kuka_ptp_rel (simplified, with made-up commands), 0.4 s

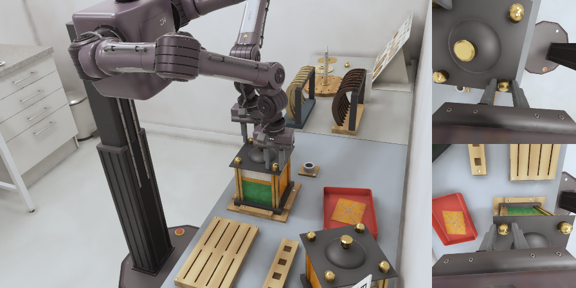R joints 99 14 -121 85 -62 10 68, 505 -62 188, 0 0 -100, -100 -5 0, 29. L joints 105 17 -125 111 -57 3 -87, 388 59 188, -1 0 -100, -100 -5 1, 29. Torso joints 823. Base. Camera 805 -986 882, -40 75 -53, 91 40 -11

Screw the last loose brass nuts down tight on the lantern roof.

R: PTP_REL {A1 4.91, A2 -3.11, A3 -7.69, A4 1.27, A5 7.21, A6 4.97, A7 -47.24}
L: PTP_REL {A1 -5.24, A2 3.07, A3 6.09, A4 -0.60, A5 -6.23, A6 -3.27, A7 49.17}
